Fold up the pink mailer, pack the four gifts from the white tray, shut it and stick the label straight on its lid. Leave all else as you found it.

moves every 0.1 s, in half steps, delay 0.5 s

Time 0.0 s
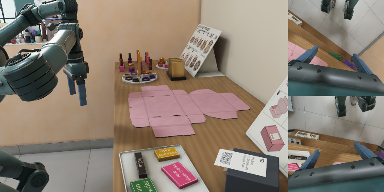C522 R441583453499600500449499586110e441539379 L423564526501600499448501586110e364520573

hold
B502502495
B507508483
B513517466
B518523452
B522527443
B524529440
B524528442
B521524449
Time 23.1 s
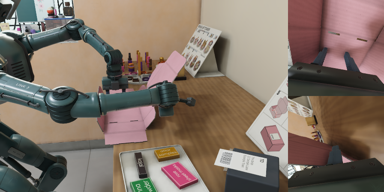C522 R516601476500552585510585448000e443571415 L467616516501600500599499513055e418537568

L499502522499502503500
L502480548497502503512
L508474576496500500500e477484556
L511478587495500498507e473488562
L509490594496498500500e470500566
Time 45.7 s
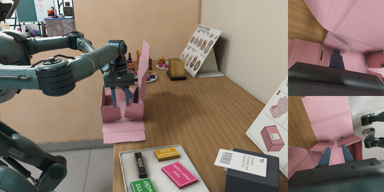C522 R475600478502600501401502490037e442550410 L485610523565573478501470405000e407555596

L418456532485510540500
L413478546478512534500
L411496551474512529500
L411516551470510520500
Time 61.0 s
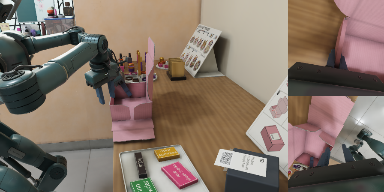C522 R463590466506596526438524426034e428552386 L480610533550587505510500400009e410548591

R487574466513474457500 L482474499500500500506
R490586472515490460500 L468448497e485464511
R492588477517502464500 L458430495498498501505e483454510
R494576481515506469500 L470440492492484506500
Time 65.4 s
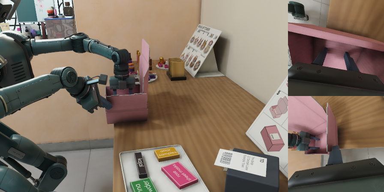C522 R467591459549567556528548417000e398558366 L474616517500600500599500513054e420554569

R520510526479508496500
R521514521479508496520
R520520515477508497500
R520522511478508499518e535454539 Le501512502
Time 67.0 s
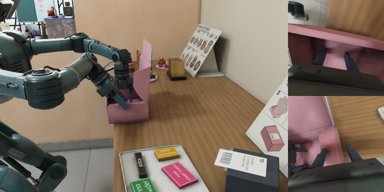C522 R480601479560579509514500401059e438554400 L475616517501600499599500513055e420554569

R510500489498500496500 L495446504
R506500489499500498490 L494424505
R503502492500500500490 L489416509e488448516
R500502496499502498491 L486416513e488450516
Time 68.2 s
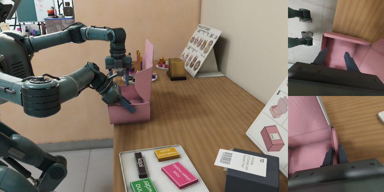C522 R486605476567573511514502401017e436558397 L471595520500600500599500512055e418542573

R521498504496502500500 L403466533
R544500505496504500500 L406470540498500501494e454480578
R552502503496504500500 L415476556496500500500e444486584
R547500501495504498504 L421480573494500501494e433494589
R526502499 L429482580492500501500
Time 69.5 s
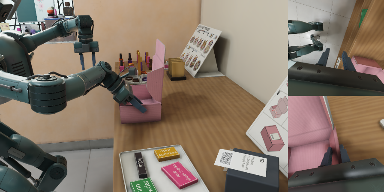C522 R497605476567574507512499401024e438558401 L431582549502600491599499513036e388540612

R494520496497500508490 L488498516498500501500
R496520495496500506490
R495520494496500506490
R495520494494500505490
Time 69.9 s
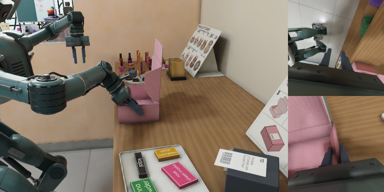C522 R493608476561579507512500401023e438558401 L416578568503599484599499514030e365545624

R496520495494498505500
hold
hold
hold
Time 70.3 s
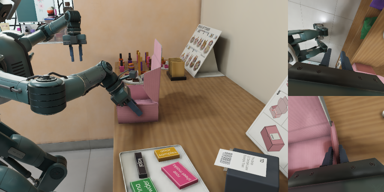C522 R493608476559580507511501401019e438559401 L413577572503598482599500514030e356547626

hold
L504500498
L504498500
hold
L502500499
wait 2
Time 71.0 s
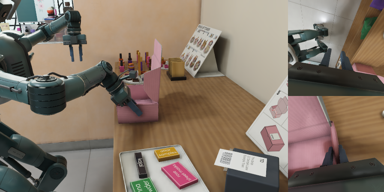C522 R493608476559580507511501401018e438559401 L413577572503598482599500514030e356547626

R502502499500500500500
hold
hold
R500502500
R500500500500500500500
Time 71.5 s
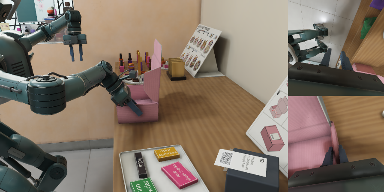C522 R493608476559580507511501401018e438559401 L413577572503598482599500514030e356547626

hold
hold
hold
hold
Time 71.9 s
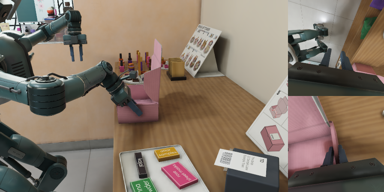C522 R493608476559580508511502401016e438559400 L413577572503598482599500514030e356547626

R500500500497500499515
hold
hold
R502502499
R500508500497500503497
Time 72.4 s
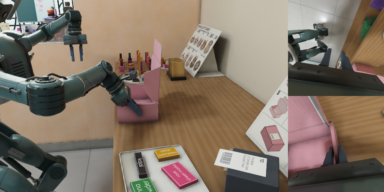C522 R493608476559580509510503401015e438559400 L413577572503598482599500514030e356547626

R496520500494500507500
R492524501493500508500
R494516505496500506500
R495510504497502503490
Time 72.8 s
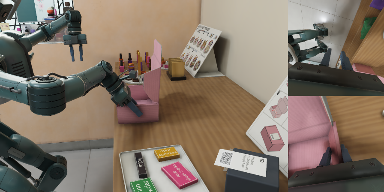C522 R493608476559580508511502401031e438559400 L413577572503598482599500514030e356547626

R500508500498502501490
R500506496500500500490
R501504493
R500502491496500500490
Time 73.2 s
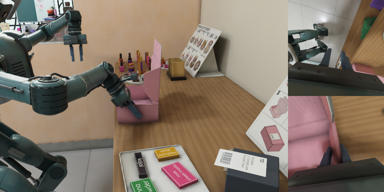C522 R492611476555583505511499401028e439559402 L413577572503598483599500514030e356547626

R502502490496502500490
R503502492497500499492
R502502495496500500493
R501502497496500500494
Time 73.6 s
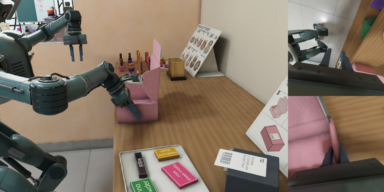C522 R492611476554584506510501401019e439559402 L413577572503598482599500514030e356547626

R500502500497500499495
R500502500498500501495
hold
hold
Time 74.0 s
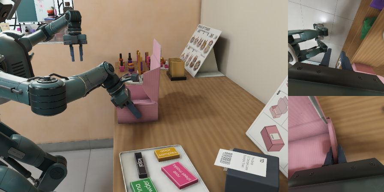C522 R492611475554584506510500401010e438559401 L413577572503598482599500514030e356547626

R500510500497500499506
R499518498
R499528498
R499534498498500501506
R499536498
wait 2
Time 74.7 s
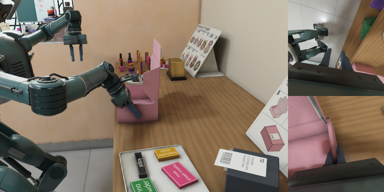C522 R492611475555584505510499401009e439559401 L413577572503598482599500514030e356547626

hold
R501516497498500496510
R499502498498500496513
R497478497
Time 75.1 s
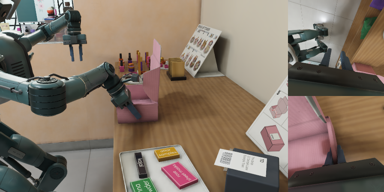C522 R492612475553584506510500401010e439560401 L413577572503598482599500514030e356547626

R484456498
R467432500
R454420496498500496504e492460486
R451416485e486456478
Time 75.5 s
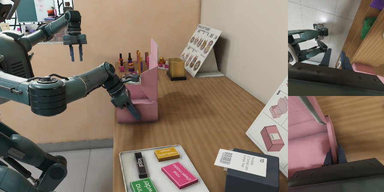C522 R491612475552585505510500401014e439560401 L413577572503598482599500514030e356547626

R451418474498498501500
R445430461491482509500
R437444454481460515500
R429464455473440523500
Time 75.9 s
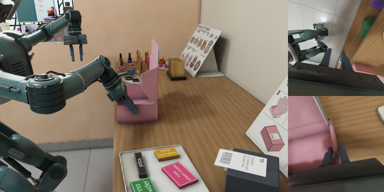C522 R487603475554584505510499401022e438557400 L413577572503598482599500514030e356547626

R426480461468424527503
R425488464473414528500
R425490464477412528500
R425490464483410525500e463500466
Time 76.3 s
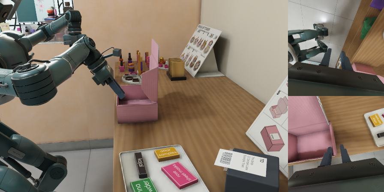C522 R478588470554584505513497401026e433548393 L413577572502598482599500514030e356547626

R424490466489408525500e465504470
R424490466495408522500e462506469
R428492467498414521500
R456494480501446513500
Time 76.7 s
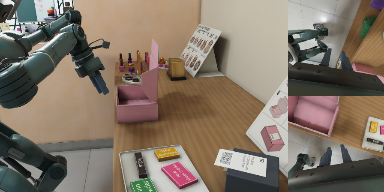C522 R460580460533594510566484426029e425546384 L413577572502598482599500514030e356547626

R486498493501480506500
hold
hold
B501500499
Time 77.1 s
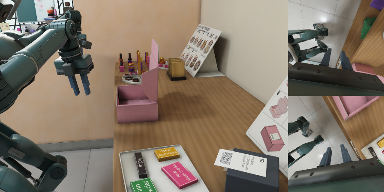C522 R444578452508599515599494486029e417547376 L413577572503598482599500514030e356547626

B509499495
B523496488
B538494481
B548492476
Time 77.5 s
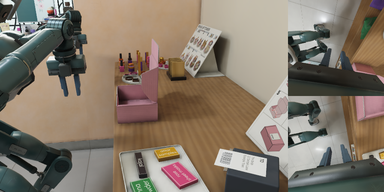C522 R438577449499599516599499510029e414548375 L413577572503598482599500514030e356548626

B552491474
R500500500 B550491475
B541493480
B527496487
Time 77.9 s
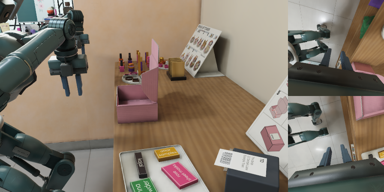C522 R441577448500599516600499508029e417548374 L419577571503598482599499512030e363548626

B510499494
hold
hold
hold
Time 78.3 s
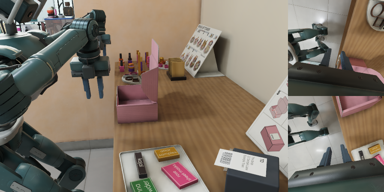C522 R458577443500599516600500501029e430548369 L444577567501598482600500505030e395548625

hold
hold
R532504473497490499511
R565506445492480497522
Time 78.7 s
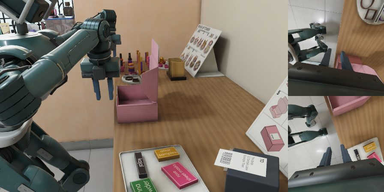C522 R466577439501599516600500498029e434548368 L456577564500598482600500502030e406548624

R575510433492476497500
R575510433492474497519
R575508433490474498500
R575508433490474498513
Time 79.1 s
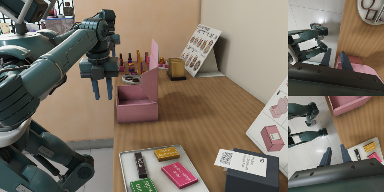C522 R466577439501599516600500498029e433548368 L456577564500598482600500502030e406548624

R576508435490474498500
R575508433490476498512
R576510435493476499500
R576516435493478499506e529494520
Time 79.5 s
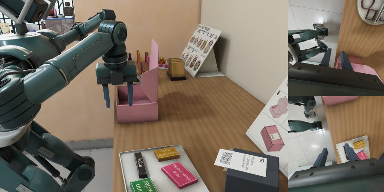C522 R479579428501599512599498513055e434550368 L456577564500598482600500502030e406548624

R570530436493482499500e529496520
R564542438495486498500e523502516
R558558443497492497500e522512514
R549564452
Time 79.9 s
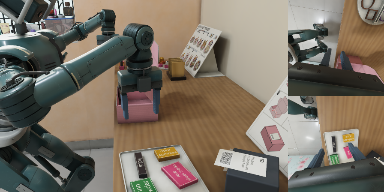C522 R498581412500600505594498534082e439550371 L456577564501598482600500502030e406548624

R528544470
hold
hold
R501500502
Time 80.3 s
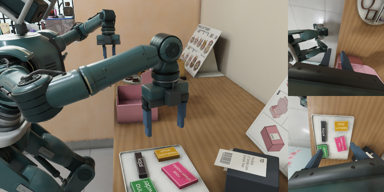C522 R512586400499600501589500546088e445550375 L456577564500598482600500502030e406548624

hold
hold
hold
R499500503
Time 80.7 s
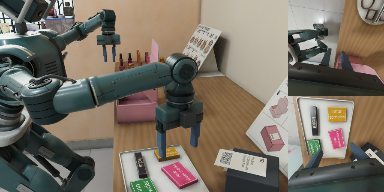C522 R520596391500600500588500548088e447553377 L456577564500598482600500502030e406547624

hold
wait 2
R503540503499500503495
R505576506
R502574505
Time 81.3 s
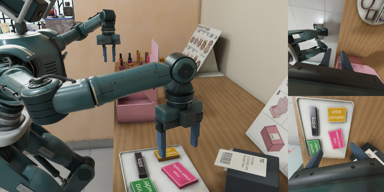C522 R520596392501600500588499547088e447553377 L456577564500598482600500502030e406547624

R501552502500500500495
R500542500
R500538500500500500497
R500524500
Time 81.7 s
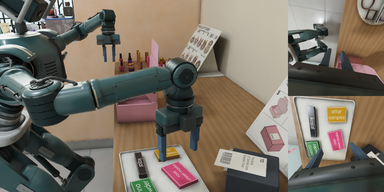C522 R520602392499600500588501547083e448554377 L456577564501598482600500502030e406547624

hold
hold
R500500500500500500495
hold
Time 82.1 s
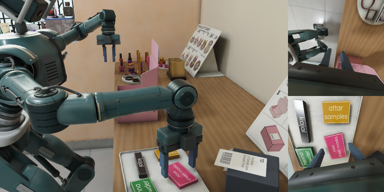C522 R520613393499600500588501547075e448558377 L456577564500598482600500502030e406547624

R500500500500500500495
hold
R500500500500500500495
hold
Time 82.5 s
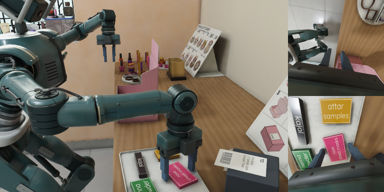C522 R520615393499600500588501547075e448559377 L456577564500598482600500502030e406547624

R500500500500500500495
hold
R500500500500500500495
hold
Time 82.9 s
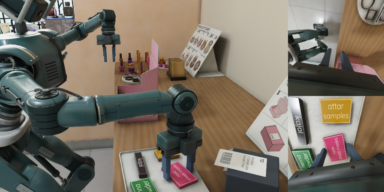C522 R520615393499600500588501547061e448559377 L456577564500598482600500502030e406547624

R500494500500500500495
R500464500
R500432500
R498418501
R501424502
R501452502
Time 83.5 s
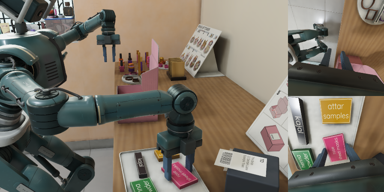C522 R520615393499600500588501547057e448559377 L456577564500598482600500502030e406547624

hold
hold
hold
R500500500
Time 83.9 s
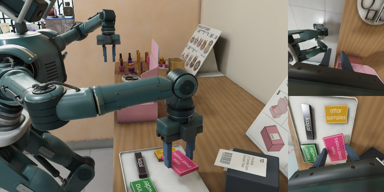C522 R520603393499600500588501547057e448555377 L456577564500598482600500502030e406547624

hold
R499500498
hold
hold
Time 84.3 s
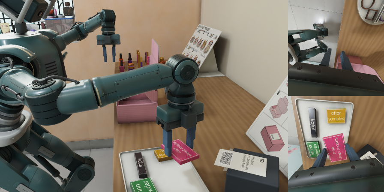C522 R520597393499600500588501547057e449553378 L456577564500598482600500502030e406547624

hold
R482460514500498500500
R463424534500492500500
R447430557501476497500
R441460573500458500500
R438482581501444502500
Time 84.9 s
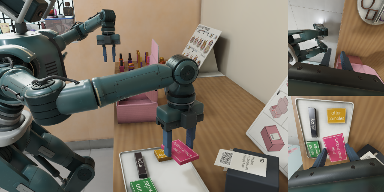C522 R520597393499600500588501547057e448553378 L456577564500598482600500502030e406547624

R436494586501438502500e488492492
R434500587501436502500e494496496
R435500589501434502500e503500503
R436502592501436502500e513500509
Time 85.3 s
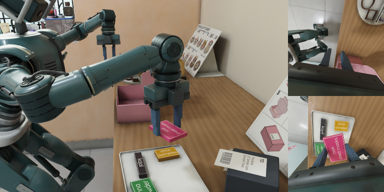C522 R512585402501600499581500558057e445551375 L456577564500598482600500502030e406547624

R439502593501438502500e520496515
R447502596501446502500
R455502599500456500500
R465504603500466500500
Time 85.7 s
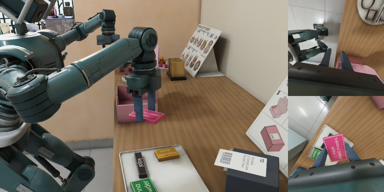C522 R499583418501600499552500586057e443550374 L456577564500598482600500502030e406548624

R476506607503478501500
R486506610503490501500e560490574
R492506609500496500500e557484582
R498506608e552484591
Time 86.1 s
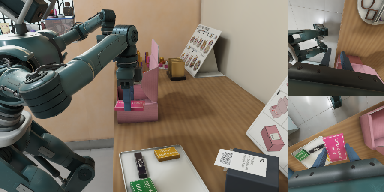C522 R485584441501600500505500600057e447549377 L456577564500598482600500502030e406548624

R502508607
R508508606
R515506607
R520506607
